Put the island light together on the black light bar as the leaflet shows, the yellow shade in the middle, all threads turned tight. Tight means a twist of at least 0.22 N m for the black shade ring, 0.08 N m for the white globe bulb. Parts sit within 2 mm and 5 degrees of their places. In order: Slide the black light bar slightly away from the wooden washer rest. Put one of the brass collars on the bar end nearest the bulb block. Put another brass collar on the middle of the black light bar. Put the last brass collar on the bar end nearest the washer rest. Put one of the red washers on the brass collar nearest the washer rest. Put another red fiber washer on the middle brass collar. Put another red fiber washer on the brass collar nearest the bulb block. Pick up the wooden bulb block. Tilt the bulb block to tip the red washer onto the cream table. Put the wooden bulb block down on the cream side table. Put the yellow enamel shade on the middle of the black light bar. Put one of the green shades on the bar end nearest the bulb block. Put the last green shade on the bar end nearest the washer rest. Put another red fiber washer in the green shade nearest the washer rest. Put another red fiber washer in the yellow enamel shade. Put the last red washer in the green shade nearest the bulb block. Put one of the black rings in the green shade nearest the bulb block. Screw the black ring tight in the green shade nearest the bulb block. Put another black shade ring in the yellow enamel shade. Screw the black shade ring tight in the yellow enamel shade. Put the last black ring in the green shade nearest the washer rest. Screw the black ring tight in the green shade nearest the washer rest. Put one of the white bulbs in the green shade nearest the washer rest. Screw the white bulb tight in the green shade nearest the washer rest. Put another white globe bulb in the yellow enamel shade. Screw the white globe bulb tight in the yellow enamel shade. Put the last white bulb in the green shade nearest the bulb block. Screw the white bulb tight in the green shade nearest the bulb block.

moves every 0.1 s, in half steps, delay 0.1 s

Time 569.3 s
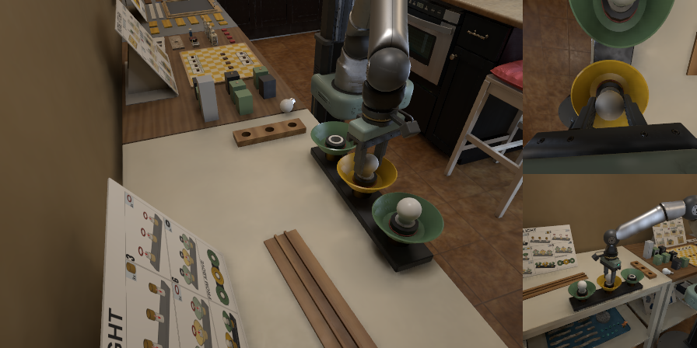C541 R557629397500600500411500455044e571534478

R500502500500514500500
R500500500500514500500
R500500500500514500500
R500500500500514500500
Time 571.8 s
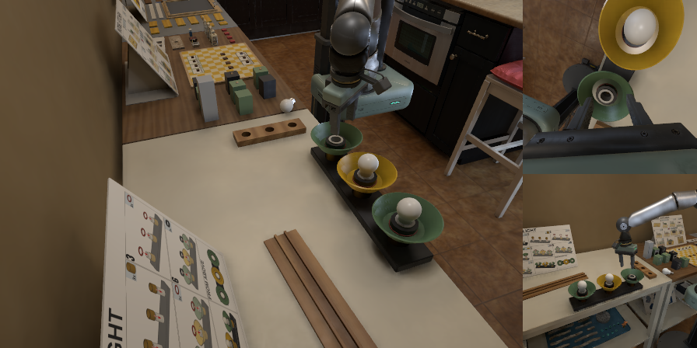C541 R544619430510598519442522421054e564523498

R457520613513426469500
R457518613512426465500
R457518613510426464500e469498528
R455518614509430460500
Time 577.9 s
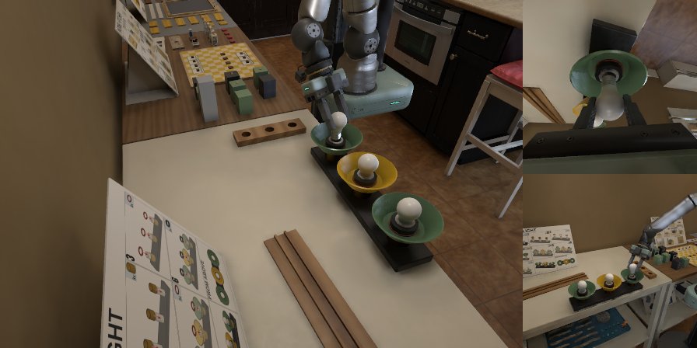C541 R547623431535582454579500561043e555517521

R500510500
R500512500
R500512500
R500508500
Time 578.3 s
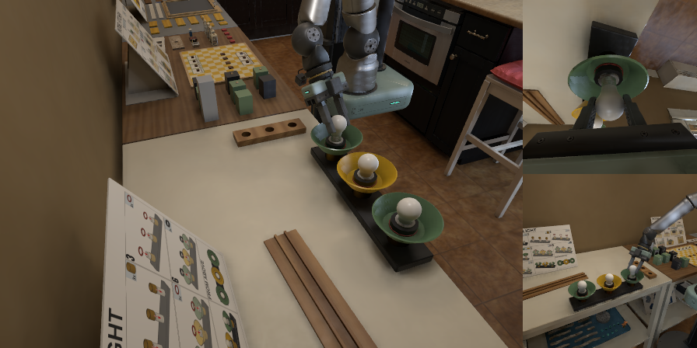C541 R547625431535582454579500561043e553518520

hold
hold
R498502501500500500522
hold
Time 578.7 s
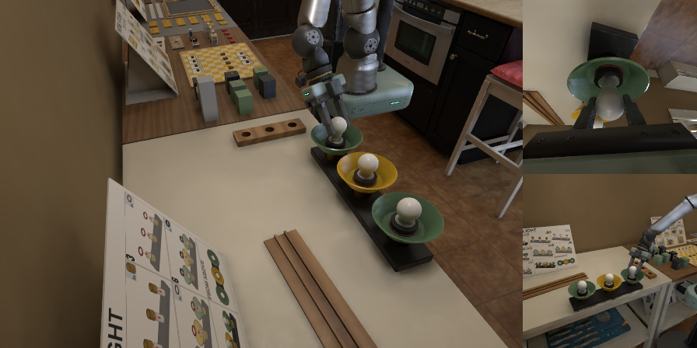C541 R547626431535581454579500561045e553518520

hold
hold
R500500500500492508500
R500500500505478522500
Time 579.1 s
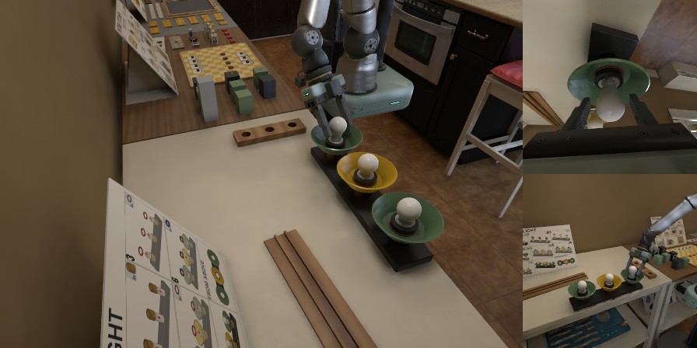C541 R546626431534582455578502563065e554518520

R499502502507466531500
R497502505511458536500
R497500503514452540500
R499500502518446538500
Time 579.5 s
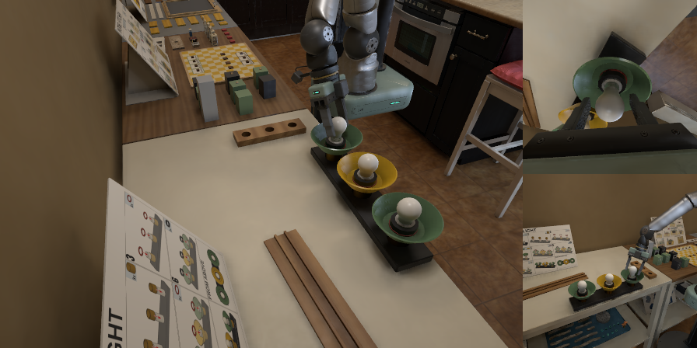C541 R546626432522593471552514584065e558518517

R497502503519444534500
R497502503520446532500
R497500503521450527500
R497500503521456521500
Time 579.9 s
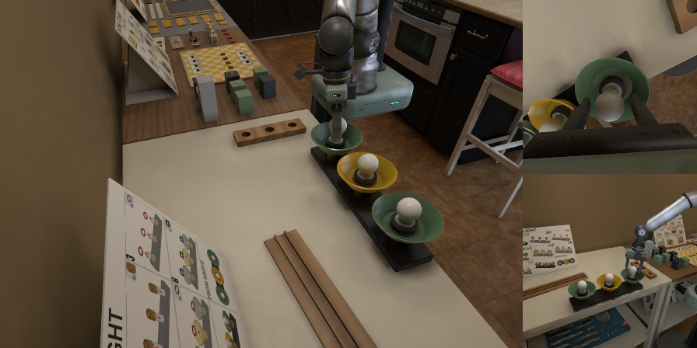C541 R546627432506599492510507599065e559519511

R497500503515470514500
R501500502506488506500
hold
R500500500500500500500
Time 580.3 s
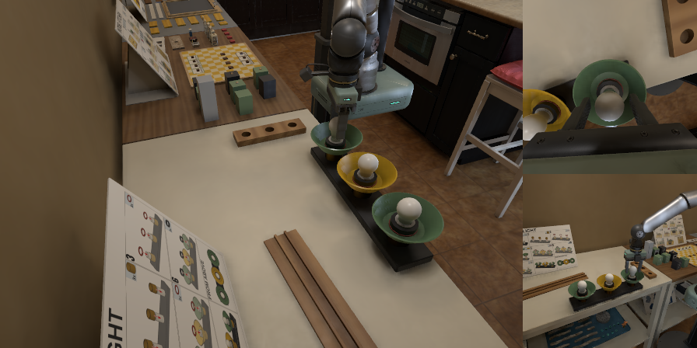C541 R545627433500600499496501600065e559520509

Re492502500
hold
hold
hold
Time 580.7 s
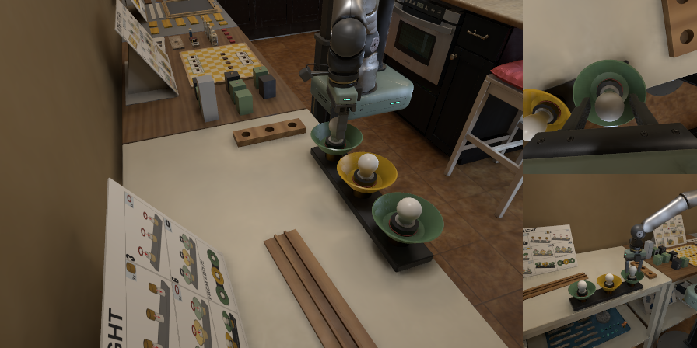C541 R545627433500600500496500600065e558520509

R500500500500500500476
hold
hold
R500500500500500500494
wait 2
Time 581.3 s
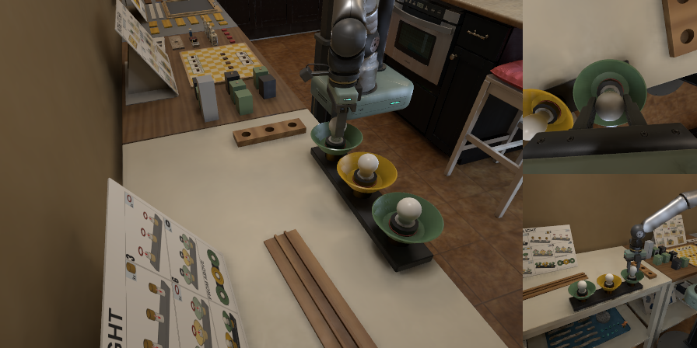C541 R545627433500600500496500600043e558520509

R501500502500524500500
R501500502500568500500
R501500502502596499500
R502500501502604499500
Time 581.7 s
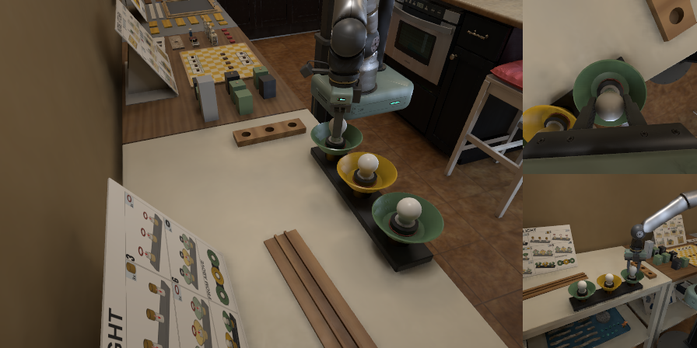C541 R545627433500600499539500592043e560520508

R502500501502604499500
R502500501502606499500
R502500501502606499500
R502500499501604498500
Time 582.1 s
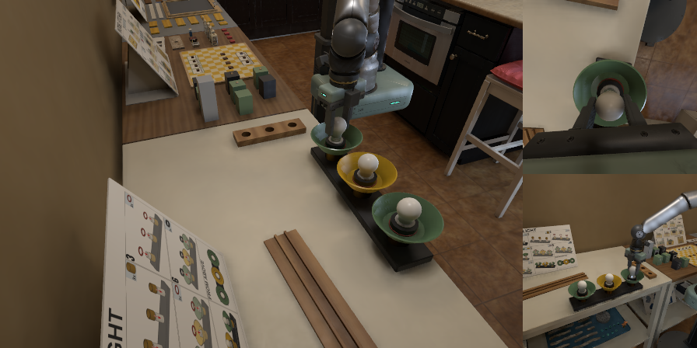C541 R545627433500600500594500534043e564519507

R502500499499604498500
R502500499499606498500
R502500499499604498500
R502500499499604498500
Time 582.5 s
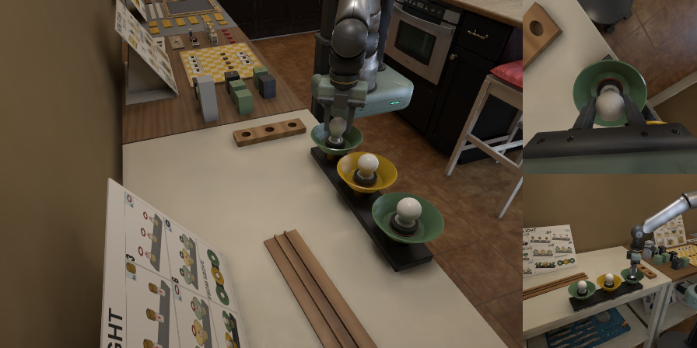C541 R545627433499600500590500456043e567519506

R501500498499606498500e505500496
R501500498499606498500
R501500498499606498500
R501500498499606498500
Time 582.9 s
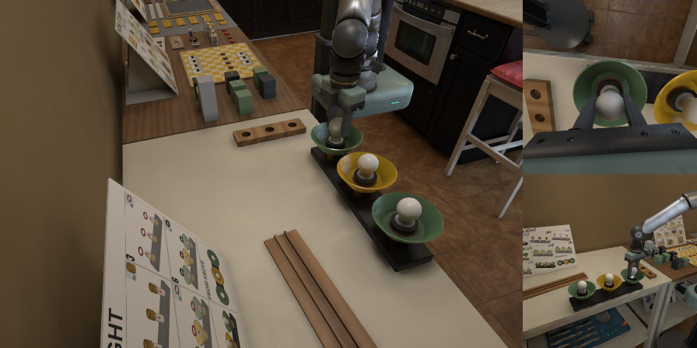C541 R546627433500600501528501404043e569519505

R499500498499604498500
R499500498500604500500
R499500498500606500500
R499500498500604500500
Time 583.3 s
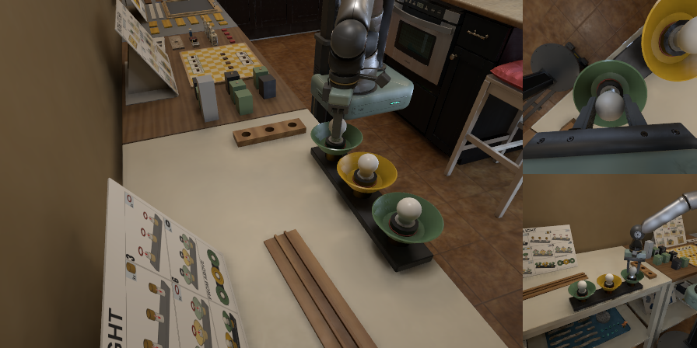C541 R546627433501600500449501414043e572519503

R499500498500604500500
R499500498500606500500
R498500499500606500500e506500498
R498500501500604500500
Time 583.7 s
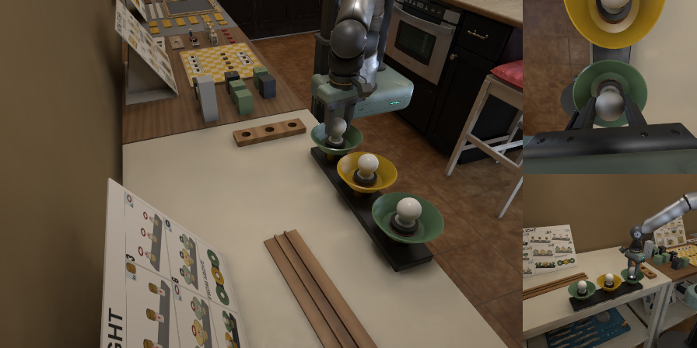C541 R545627433501600500403501478043e575519503

R498500501500580500500
R500500500502538499500
hold
R500500500500500500500
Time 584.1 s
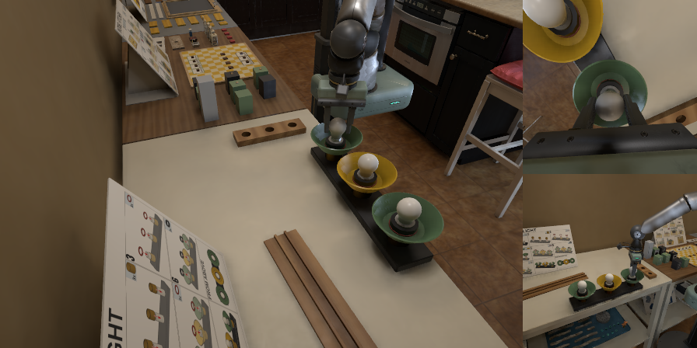C541 R545627433500600500401501515043e576519502

hold
hold
R500500500500500500511
hold
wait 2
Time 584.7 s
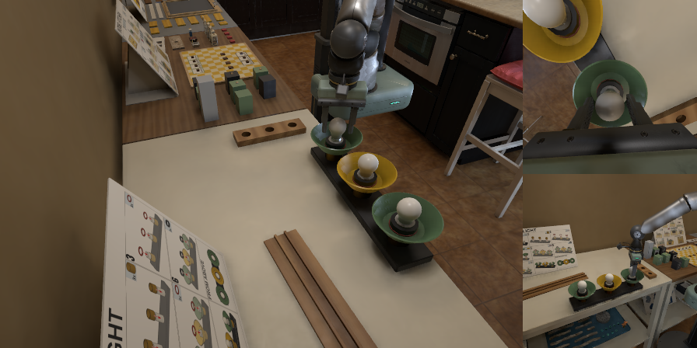C541 R545627433500600500401500515054e576519502

R500500500500474500500
R500500500500432500500
R500500500500404500500
R500500500500394500500
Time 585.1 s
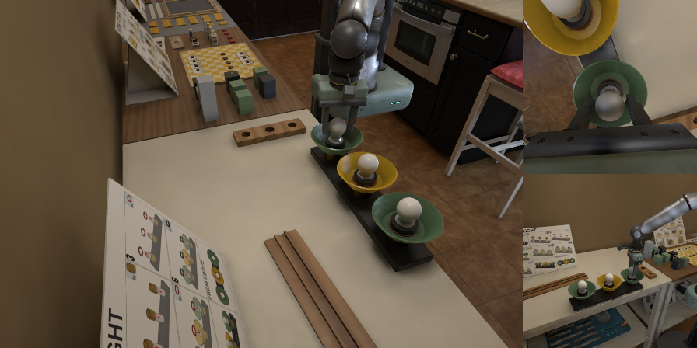C541 R545627433500600500402500480054e574519503

R500500500500392500500
R500500500498394501500
R502500499498396499500
R502500501500394500500
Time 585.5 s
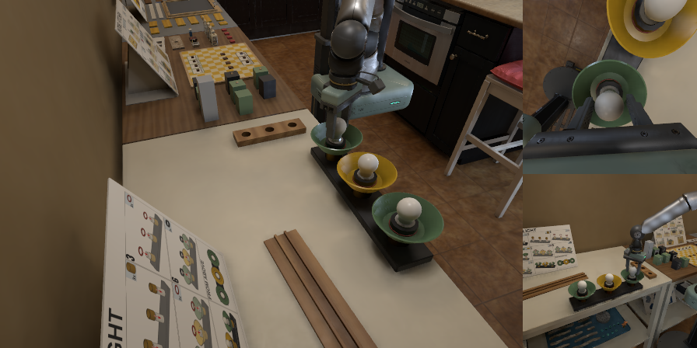C541 R546627432500600500448500414054e572519504

R500500500500392500500
R500500500500394500500
R500500500500394500500e481500508
R501500502500394500500
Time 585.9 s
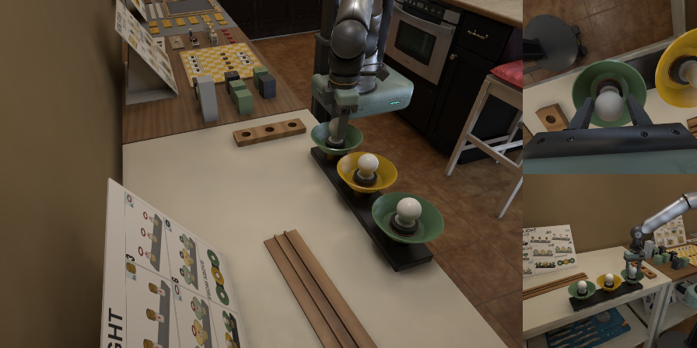C541 R546627433500600500528500404054e569519505

R499500502500394500500
R500500500500394500500
R500500500500394500500
R500500500498394501500
